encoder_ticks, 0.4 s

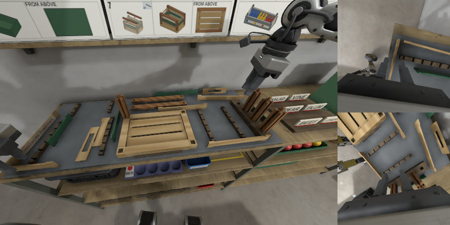R joints 106 49 -93 86 -76 94 -41, 494 -250 201, 2 11 -99, 98 -18 0, 32. L joints 109 116 -108 129 -107 99 114, 221 486 75, -4 19 -98, 98 19 0, 29. Torso joints 409. Base. Camera 122 6 426, 71 6 -70, 8 -100 0
3250,2601,987,3029,1186,3120,1583,32,3290,3368,817,3517,829,3175,3345,29,409,0,0,2048

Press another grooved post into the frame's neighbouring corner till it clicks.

3249,2661,970,2954,1120,3171,1440,32,3290,3368,817,3517,829,3175,3345,29,409,0,0,2048
